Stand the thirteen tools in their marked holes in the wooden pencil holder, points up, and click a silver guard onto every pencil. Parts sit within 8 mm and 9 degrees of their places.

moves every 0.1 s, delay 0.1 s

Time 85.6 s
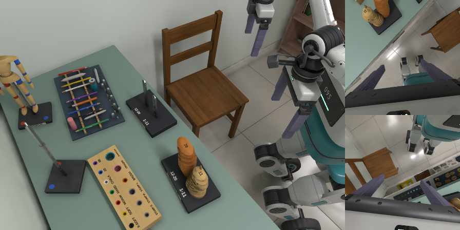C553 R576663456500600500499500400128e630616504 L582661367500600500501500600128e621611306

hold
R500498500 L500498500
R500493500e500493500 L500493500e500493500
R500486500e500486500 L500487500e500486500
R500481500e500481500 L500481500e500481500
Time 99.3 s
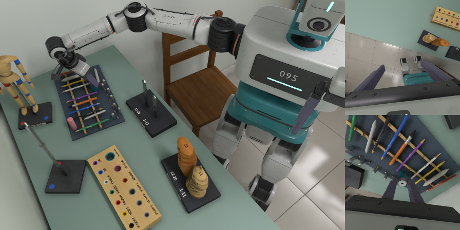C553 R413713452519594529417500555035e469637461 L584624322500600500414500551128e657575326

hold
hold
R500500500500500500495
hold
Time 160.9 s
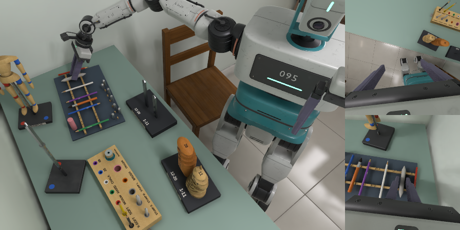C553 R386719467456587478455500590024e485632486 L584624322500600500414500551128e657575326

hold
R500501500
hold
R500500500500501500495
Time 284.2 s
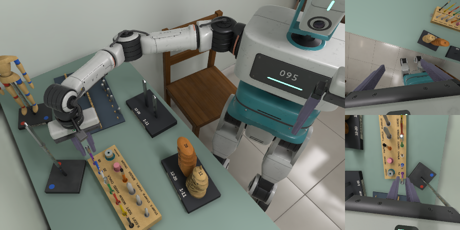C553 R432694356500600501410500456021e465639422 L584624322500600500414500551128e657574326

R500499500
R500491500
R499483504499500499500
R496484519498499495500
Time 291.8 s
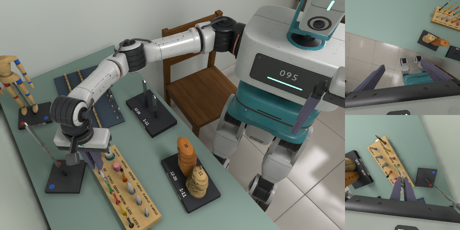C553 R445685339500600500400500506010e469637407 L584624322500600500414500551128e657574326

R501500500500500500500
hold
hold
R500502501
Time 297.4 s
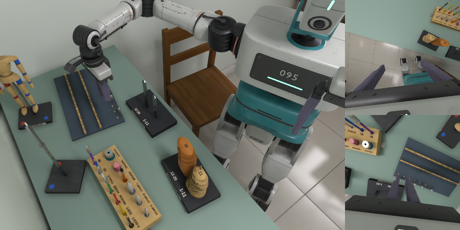C553 R437693416500600500437500578021e477632476 L584624322500600500414500551128e657574326

R496528540500512500500
R497530535500511500500
R497529529500509500500e512499513
R498523519500505500500e506500506
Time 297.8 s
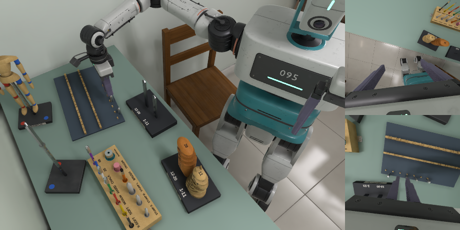C553 R436706432501600500452500588021e486629486 L584624322500600500414500551128e657574326

R498515508500502501500e502500502
R500508503501501501500
R500502500 L500500500
hold
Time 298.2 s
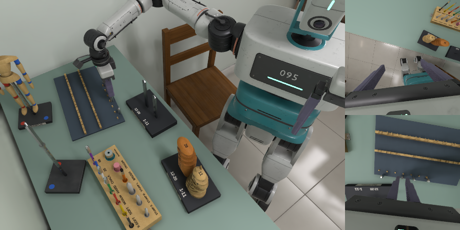C553 R435711436500600500456500590021e487629488 L584624322500600500414500551128e657574326

hold
hold
R500505500
R500511500
R500515499
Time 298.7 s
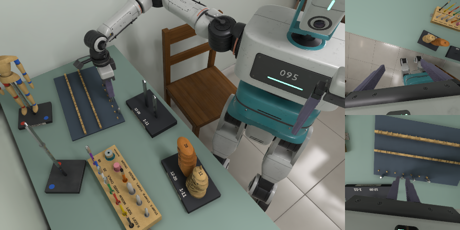C553 R435713436500600500456500590021e487629488 L584624322500600500414500551128e657574326

R500517499
R500516500
R500513500
R500509500
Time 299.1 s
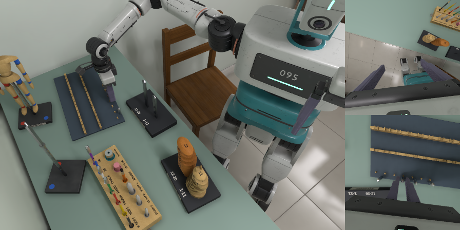C553 R435720436500600500456500590021e486629486 L584624322500600500414500551128e657574326

R500505500
R500503500
R500501500
hold
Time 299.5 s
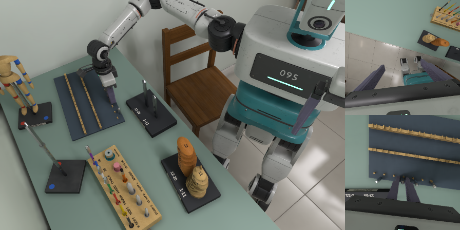C553 R435722436500600500456500590021e485629486 L584624322500600500414500551128e657574326

R500500500500500499479
hold
hold
hold
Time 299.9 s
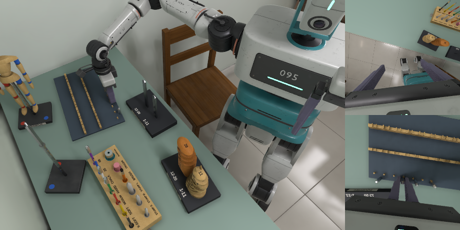C553 R435722436501600500456500590010e485629486 L584624322500600500414500551128e657574326

hold
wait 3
R500491499
R501482495
R504476481499500500500
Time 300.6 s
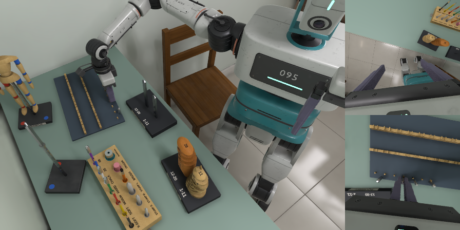C553 R435719435501600500455500590010e485629486 L584624322500600500414500551128e657574326

R507476466
R509478457
R510481452500500499500
R510482450499500499500
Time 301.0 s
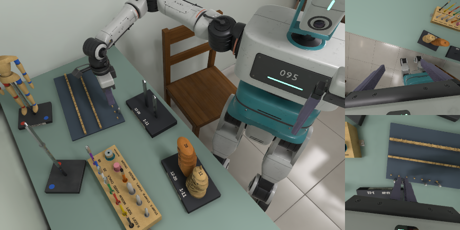C553 R438709420501600499455501590010e482630482 L584624322500600500414500551128e657574326

R510483450
R510484451499500499500
R509485451
R509484450
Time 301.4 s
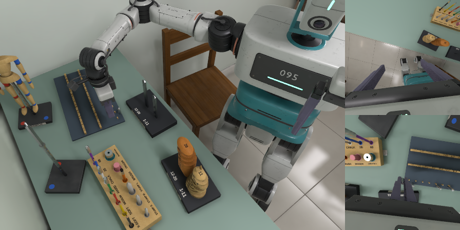C553 R443702398502600498456503590010e473635470 L584624322500600500414500551128e657574326

R510484450
R510484450e487503459
R510484451499500500500
R509483451
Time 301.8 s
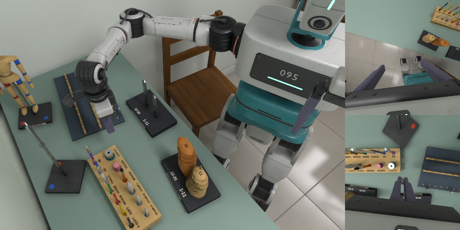C553 R447695376502600498456503590010e467638452 L584624322500600500414500551128e657574326

R509484451
R509484450500500501500
R510484450
R510484451500500501500
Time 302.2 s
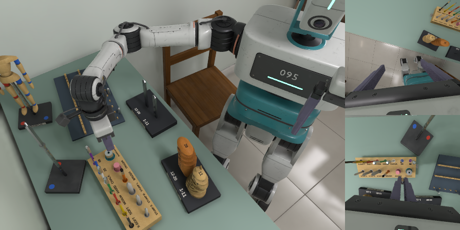C553 R451688355502600498456503590010e464638431 L584624322500600500414500551128e657574325

R509484451
R509484451501500501500
R509486452
R508495457500500502500
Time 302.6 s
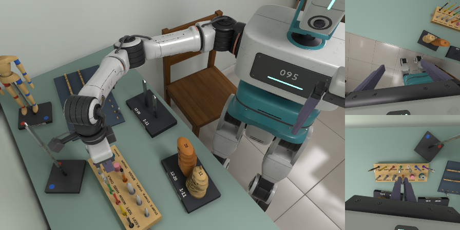C553 R455681333502600500455501590010e469634407 L584624322500600500414500551128e657574326

R506504466500500502500
R503511481
R500513494
R499509500
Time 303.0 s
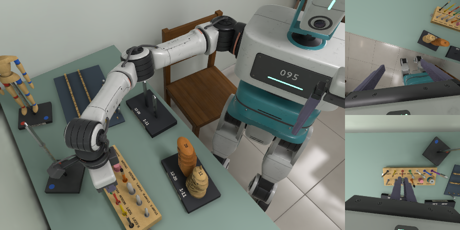C553 R458683321500600500456500590010e476631392 L584624322500600500414500551128e657574326

hold
hold
R500503499501500500500
R500506499
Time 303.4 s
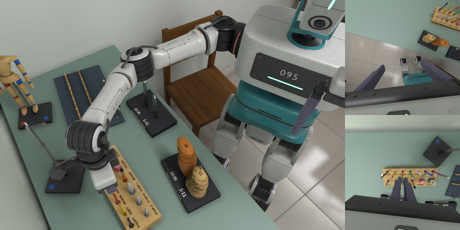C553 R457684321500600500456500590010e476633393 L584624322500600500414500551128e657574325

R500508499501500500500
R501509500
R501512500
R500514500
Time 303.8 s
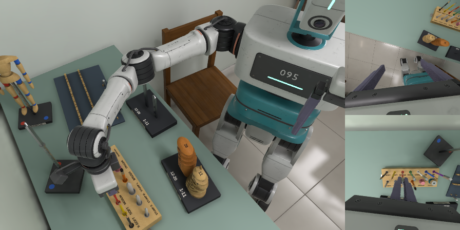C553 R458688321500600501456499590010e476634392 L584624322500600500414500551128e657574325

R499513500
R499511500
R500511501
R500512500
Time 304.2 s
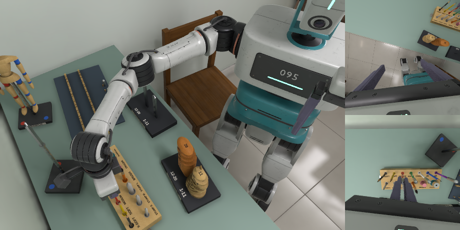C553 R457693321500600501456499590010e476636392 L584624322500600500414500551128e657574325

R500514501
R500517501
hold
R499516501
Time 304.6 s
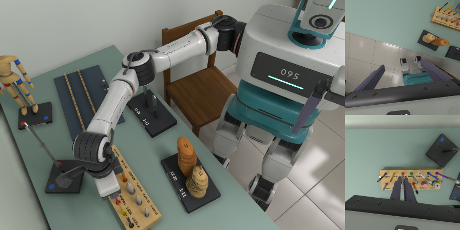C553 R458694321500600500456500590010e476637393 L584624322500600500414500551128e657574325

R499509501
R499502501
R499497501
R500492500
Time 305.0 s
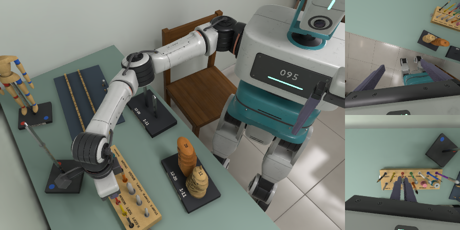C553 R457694321500600501456499590010e476637392 L584625322500600500414500551128e657574325

R500491500
hold
R500500500
hold
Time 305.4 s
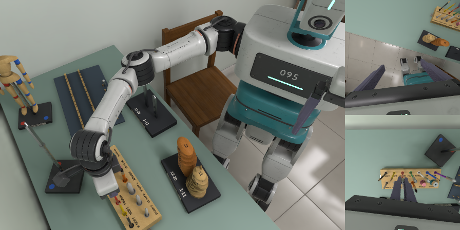C553 R457691321500600501456499590010e476636392 L584624322500600500414500551128e657574325

hold
R500504500
R500507500500500500511
R500506500
hold
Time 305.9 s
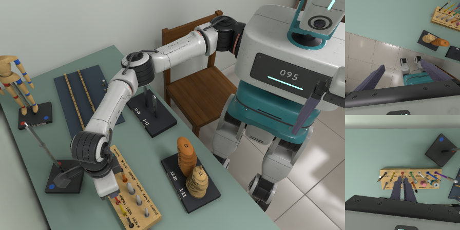C553 R457693321500600501456499590010e476637392 L584624322500600500414500551128e657574325

hold
hold
hold
hold
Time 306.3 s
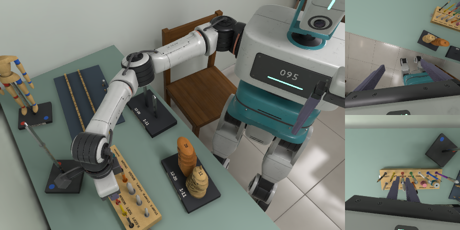C553 R457693321500600501456499590021e476637392 L584624322500600500414500551128e657574325

hold
hold
R500498500
R500491500
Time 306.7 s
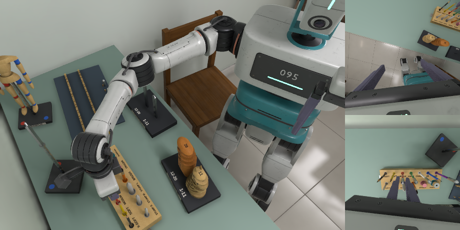C553 R457693321500600501456499590021e476637392 L584624322500600500414500551128e657574325

R500482501
R498473509
R495471519501500499500
R491483534501500498500
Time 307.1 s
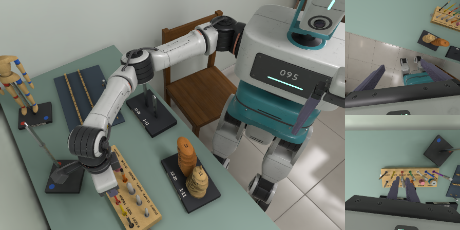C553 R457686322500600501456499590021e475634393 L584624322500600500414500551128e657574325

R489499546501500497500
R487509551501500497500
R487511551502500497500
R487510551502500497500
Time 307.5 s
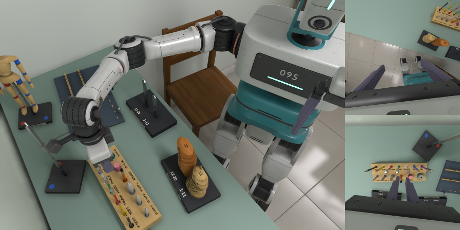C553 R452683340503600502456500590021e468635410 L584624322500600500414500551128e657574325

R488510550502500497500
R487511550501500497500
R487511550501500497500
R487510551502500497500
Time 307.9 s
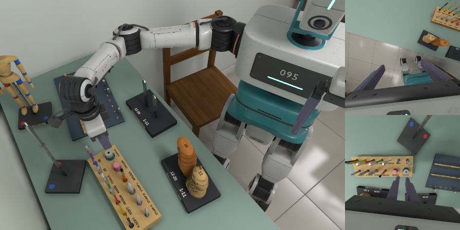C553 R447688363507600504456500590021e464637430 L584624322500600500414500551128e657574325

R488510551502500497500
R487511551502500497500
R487510550502500497500
R487510550
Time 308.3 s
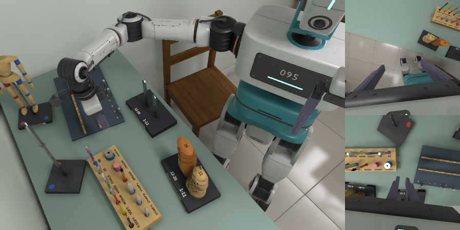C553 R441693385511599506456500590021e466638448 L584624322500600500414500551128e657574325

R487510551501500498500
R487510551501500497500
R487511550502500497500
R488511550502500497500
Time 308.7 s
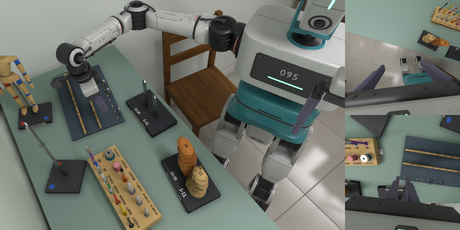C553 R435697407515599507455500590021e470636463 L584624322500600500414500551128e657574325

R487510550501500498500
R487510551501500498500
R487510551502500498500e508498515
R487511550502500498500e506500512
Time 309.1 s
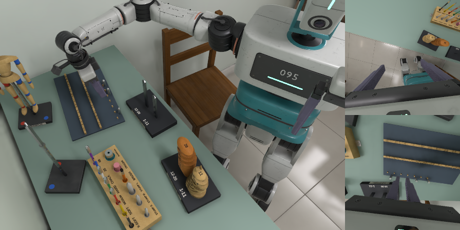C553 R430702429519598509455500590021e475634472 L584624322500600500414500551128e657574325

R487511549501500498500e506499510
R488512546501500498500e504499506
R490512541502500498500
R493511528
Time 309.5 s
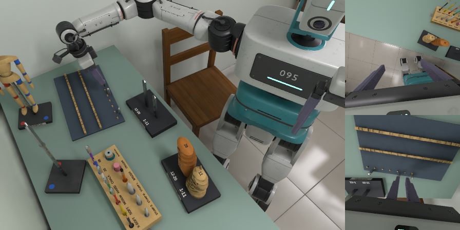C553 R425707451522597510456501590021e477633476 L584624322500600500414500551128e657574326

R497509515
R499505506
hold
hold
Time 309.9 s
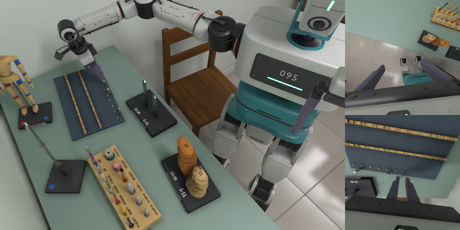C553 R423710459523597511456500590021e477633476 L584624322500600500414500551128e657574326

R500500500
hold
R500504500
R501510499
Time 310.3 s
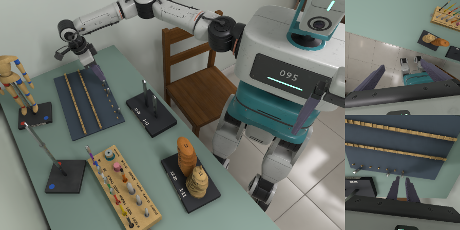C553 R423710459523597512456500590021e477633476 L584624322500600500414500551128e657574326

R501514499
R501517500
R501518501
R501516501
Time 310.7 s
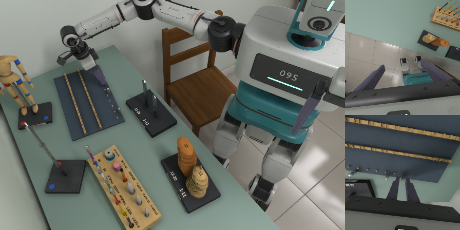C553 R423717459523597512455500590021e477634475 L584624322500600500414500551128e657574326

R501512501
R501508500
hold
R500501500
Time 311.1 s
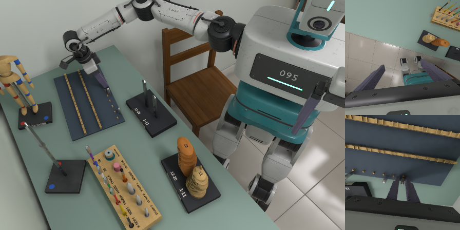C553 R424722459523597512456500590021e476634474 L584624322500600500414500551128e657574326

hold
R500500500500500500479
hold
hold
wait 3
